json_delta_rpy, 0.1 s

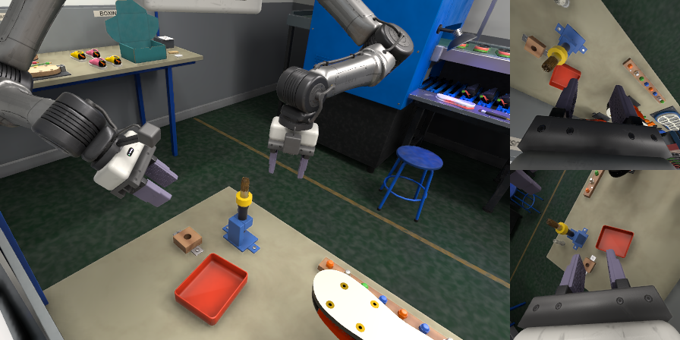R 418 -215 1088, 24 67 -70, 85 -50 -18, 36. L 423 52 1071, 3 -5 -100, 62 79 -2, 52. Base. Camera 858 -296 1430, -71 43 -56, 47 88 8

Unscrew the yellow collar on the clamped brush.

{"right": {"position": {"x": 5.5, "y": 5.4, "z": 1.1}, "rotation": {"roll": 1.9, "pitch": -3.6, "yaw": 5.3}}, "left": {"position": {"x": -4.3, "y": -4.5, "z": 0.0}, "rotation": {"roll": 0.1, "pitch": -0.1, "yaw": -10.9}}}
